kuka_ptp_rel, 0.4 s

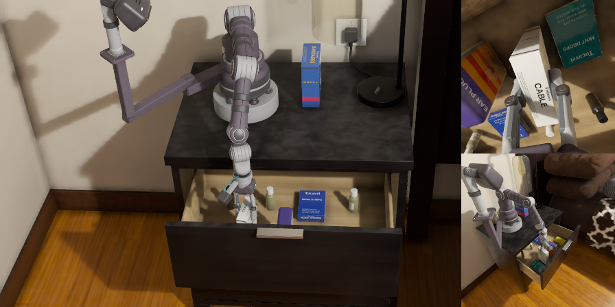R joints 34 91 -15 64 -16 24 -153, 221 -187 130, -1 1 -100, -80 -60 0, 25. Camera 1364 -988 1397, -66 44 -61, 61 79 -8

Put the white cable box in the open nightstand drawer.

PTP_REL {A1 0.29, A2 2.11, A3 0.18, A4 -2.66, A5 0.17, A6 0.49, A7 0.30}
GRIP(22.1)
